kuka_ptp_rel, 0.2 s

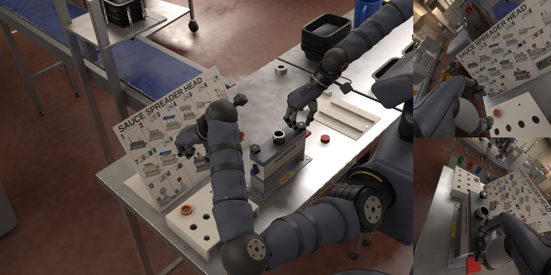R joints 153 30 -129 128 122 -28 20, 378 -20 163, 0 1 -100, 53 85 0, 24, tips 13 26 124, 25 65 126, 6 65 125, -10 42 57, -22 42 51. L joints 147 72 -113 114 92 -86 45, 463 338 248, 0 0 -100, -100 -8 0, 44, tips 15 -17 124, 24 -76 125, 6 -76 125, -10 -40 66, -22 -39 59. Torso joints 624. Base. Camera -195 908 1070, 55 -51 -66, -73 -68 -9

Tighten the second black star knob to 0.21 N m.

R: PTP_REL {A1 11.23, A2 -11.22, A3 -7.18, A4 2.25, A5 -1.03, A6 6.09, A7 21.40}
R: GRIP(9.4)
L: PTP_REL {A1 -0.06, A2 -0.21, A3 -0.01, A4 -0.04, A5 0.01, A6 0.05, A7 0.12}
L: GRIP(44.6)
